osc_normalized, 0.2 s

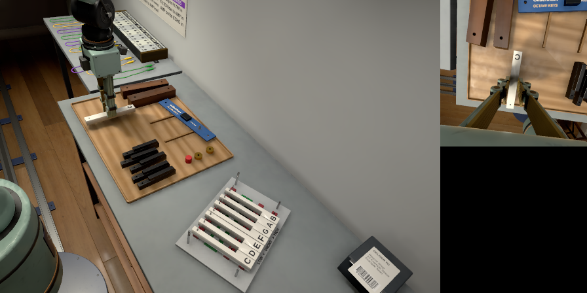R 482 233 63, 0 1 -100, -10 -99 -1, 22. Base. Camera 142 -604 732, 55 48 -69, 74 -66 13

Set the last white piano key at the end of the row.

[0.030, -0.111, 0.198, -0.002, 0.005, -0.032, 0.85, 0.000, 0.000, 0.000]
